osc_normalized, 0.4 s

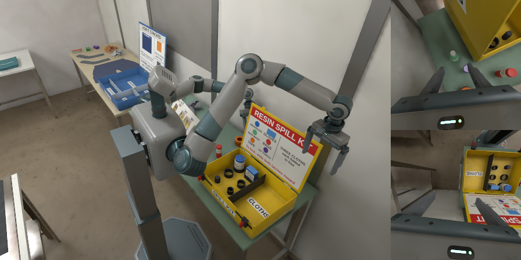R 541 -479 1346, 0 0 -100, 0 100 0, 128. L 686 70 1043, -12 -49 -86, -98 21 1, 73. Base. Camera -215 -876 2094, 35 70 -63, 88 -48 -4

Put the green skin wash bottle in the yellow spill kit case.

[0.000, 0.000, 0.000, 0.000, 0.000, 0.000, -1.00, 0.000, -0.165, -0.172, 0.000, 0.000, 0.000, -0.14, 0.000, 0.000, 0.000]
